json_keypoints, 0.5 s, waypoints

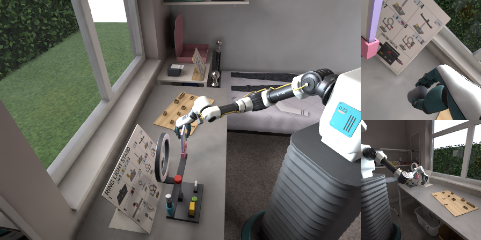R 463 -527 144, 0 1 -100, 90 -44 0, 26, tips 16 28 126, 23 69 129, 2 70 131, -10 40 66, -22 39 59. Base. Camera 836 323 1002, -30 -72 -63, -91 42 -4
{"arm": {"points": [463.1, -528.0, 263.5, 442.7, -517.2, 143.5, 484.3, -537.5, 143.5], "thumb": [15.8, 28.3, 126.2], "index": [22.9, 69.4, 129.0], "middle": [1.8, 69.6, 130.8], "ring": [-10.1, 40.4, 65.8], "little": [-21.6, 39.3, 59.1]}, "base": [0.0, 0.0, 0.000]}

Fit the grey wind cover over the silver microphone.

{"arm": {"points": [448.1, -366.7, 339.2, 434.7, -360.2, 219.1, 464.4, -370.9, 219.3], "thumb": [16.9, 57.5, 116.4], "index": [21.6, 57.3, 127.1], "middle": [3.7, 52.5, 125.1], "ring": [-10.2, 40.5, 65.2], "little": [-21.3, 39.3, 59.2]}, "base": [0.2, 0.5, 0.000]}
